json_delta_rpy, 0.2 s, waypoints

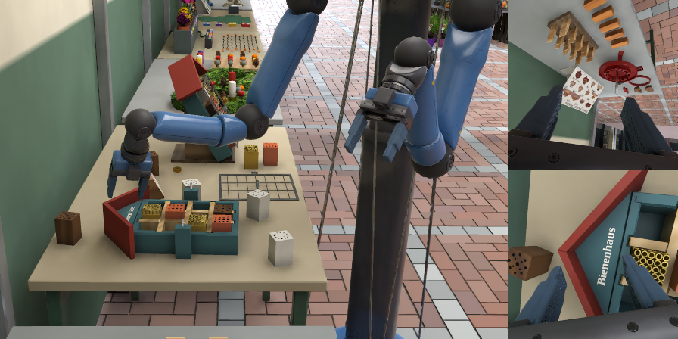R 469 -542 133, -11 -35 -93, -74 65 -16, 70. L 555 132 405, 69 -12 -71, 17 99 0, 72. Base. Camera 1655 456 797, -83 -43 -36, -47 88 2

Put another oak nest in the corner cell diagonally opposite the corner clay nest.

{"right": {"position": {"x": 15.3, "y": -14.6, "z": 0.1}, "rotation": {"roll": 6.6, "pitch": -5.7, "yaw": -19.9}}, "left": {"position": {"x": -0.7, "y": -0.1, "z": 0.3}, "rotation": {"roll": 0.1, "pitch": 0.0, "yaw": 0.1}}, "base": {"forward": 0.1, "left": 0.1, "turn_left": 0.0}}
